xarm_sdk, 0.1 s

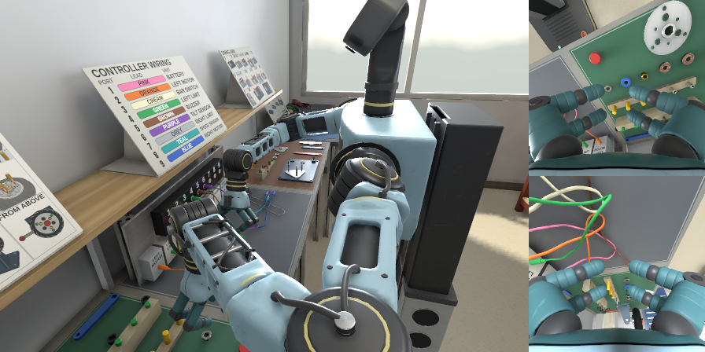R 411 29 129, -1 36 -93, -99 13 6, 26, tips 19 -21 109, 19 21 109, -19 21 109, -19 -21 109. L 329 329 172, 0 0 -100, 38 92 0, 26, tips 19 21 109, 19 -21 109, -19 -21 109, -19 21 109. Base. Camera 99 666 660, 28 -85 -44, -96 -29 -4
right.set_servo_cartesian([410.6, 28.7, 129.0, 176.3, 21.1, -98.7])
right.set_gripper_position(195)
right.move_thumb(18.6, -21.0, 108.9)
right.move_index(18.6, 20.8, 109.1)
right.move_middle(-18.6, 21.1, 109.1)
right.move_ring(-18.6, -21.1, 109.4)
left.set_servo_cartesian([329.2, 329.3, 171.6, -180.0, 0.1, 157.4])
left.set_gripper_position(200)
left.move_thumb(18.6, 21.2, 108.7)
left.move_index(18.6, -21.3, 109.2)
left.move_middle(-18.6, -20.9, 109.0)
left.move_ring(-18.6, 21.2, 108.9)
base.move(0.0, 0.0, 0.0)

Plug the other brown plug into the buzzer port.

right.set_servo_cartesian([399.9, 100.8, 128.8, 182.2, 8.3, -75.6])
right.set_gripper_position(197)
right.move_index(18.6, 20.9, 109.2)
right.move_middle(-18.6, 21.8, 108.8)
right.move_ring(-18.6, -21.9, 109.0)
left.set_servo_cartesian([328.9, 329.7, 171.4, -179.9, 0.3, 157.4])
left.set_gripper_position(202)
left.move_thumb(18.6, 21.3, 108.5)
left.move_index(18.6, -21.2, 108.6)
left.move_middle(-18.6, -20.5, 109.1)
left.move_ring(-18.6, 20.8, 109.0)
base.move(0.1, 0.0, 0.0)
